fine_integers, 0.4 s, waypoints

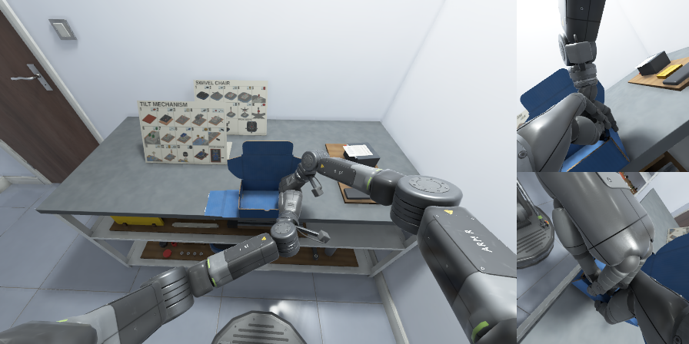R 553 -102 797, 11 -25 -96, -9 96 -26, 4, tips 17 38 123, 20 57 123, 4 57 124, -12 55 121, -27 59 109. L 504 -106 845, 55 -15 -82, -82 10 -56, 0, tips 13 -58 116, 21 -49 125, 3 -47 124, -12 -50 121, -28 -53 109. Base. Head 4 45. Camera 78 5 1440, 70 4 -72, 6 -100 0
55278,-10170,79712,-1607,30121,-3947,424,1659,3776,12257,1966,5696,12312,376,5703,12406,-1215,5533,12102,-2733,5851,10947,50428,-10576,84481,-17819,20585,-7049,0,1336,-5808,11583,2123,-4859,12476,330,-4743,12441,-1221,-5030,12146,-2777,-5258,10925,0,0,0,636,7868

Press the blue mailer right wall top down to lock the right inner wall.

55037,-10564,78844,-1593,30139,-3921,0,1877,6621,10865,1974,4321,11757,419,5126,12160,-1173,5185,11958,-2741,5844,10948,50098,-11568,84602,-17976,20112,-5975,17,1895,-6121,11324,1937,-3622,11889,447,-4350,12220,-1234,-5114,12169,-2781,-5242,10932,0,0,0,635,7866
